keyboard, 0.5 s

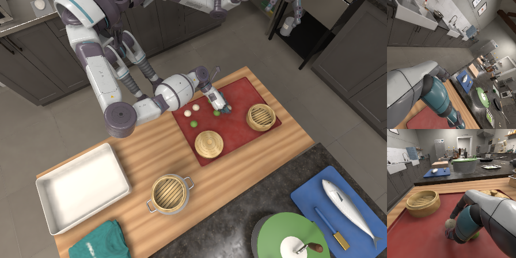R 193 952 526, 58 81 9, 21 -4 -98, 15, tips 21 33 153, 23 83 155, 9 54 81. L 381 567 760, -28 32 -91, -94 -29 19, 119, tips 21 14 152, 30 -130 154, 6 -130 154. Base. Camera 996, 0 92 38, 100 0 0

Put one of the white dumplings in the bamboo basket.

R> a43 r72 s75 e11 x15 thumb 1 1 -1 middle 0 2 -2
